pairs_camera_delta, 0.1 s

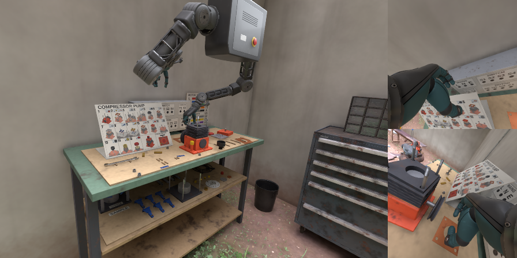R -31 -22 1339, -5 98 22, -80 10 -60, 15, tips 16 25 105, 17 67 106, 6 43 73, -10 40 66. L -213 -281 1214, -6 97 24, 91 15 -40, 58, tips 15 -10 125, 23 -83 125, 6 -83 126, -10 -40 66. Base. Camera 425, 6 -97 -24

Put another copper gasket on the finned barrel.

R: position x=-15 y=+36 z=+39 rotation rx=+0.2 ry=+1.1 rz=+0.6 grip=+5 thumb thumb_x=+0 thumb_y=-3 thumb_z=+1 index index_x=-1 index_y=+4 index_z=+1 middle middle_x=+0 middle_y=+0 middle_z=+1 ring ring_x=+0 ring_y=+0 ring_z=+1 | L: grip=+1 thumb thumb_x=+0 thumb_y=+1 thumb_z=+0 index index_x=+0 index_y=-1 index_z=+0 middle middle_x=+0 middle_y=+0 middle_z=+0 ring ring_x=+0 ring_y=+0 ring_z=+0 | base forward=+0 left=+0 turn_left=+0.0
